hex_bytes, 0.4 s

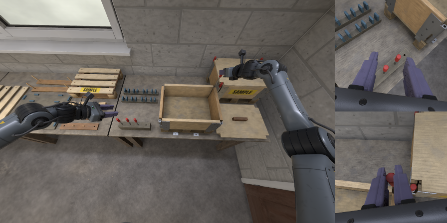R 350 507 554, -16 68 71, 98 0 22, 15. L -304 549 299, 55 71 44, 63 0 -78, 44. Base. Head 6 62. Camera 866, 0 88 47, 100 0 0

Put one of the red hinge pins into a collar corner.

68A80095E800800800FEA800800800800800800898800800800800800
